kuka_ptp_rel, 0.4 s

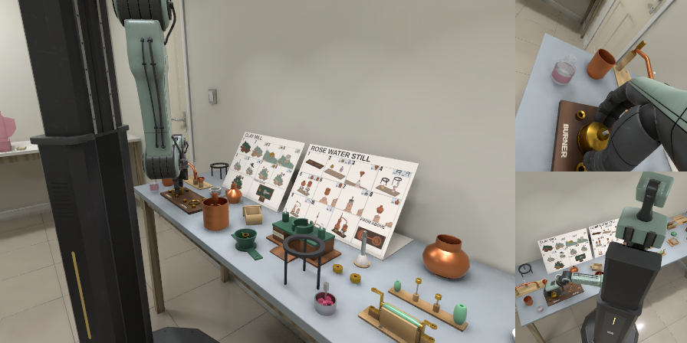R joints -104 2 93 0 -59 -2, -66 498 39, 1 -1 -100, -27 96 -1, 50, tips 19 20 149, 31 89 150, 8 89 150, -14 51 70. Torso joints 724. Base. Camera 428 -776 486, -9 96 -27, 100 9 -1

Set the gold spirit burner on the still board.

PTP_REL {A1 0.00, A2 -0.03, A3 0.05, A4 0.00, A5 -0.01, A6 0.00}
GRIP(61.6)
SET_thumb({thumb_x 0.0, thumb_y -0.9, thumb_z -0.1})
SET_ring({ring_x 0.1, ring_y -2.3, ring_z 5.9})
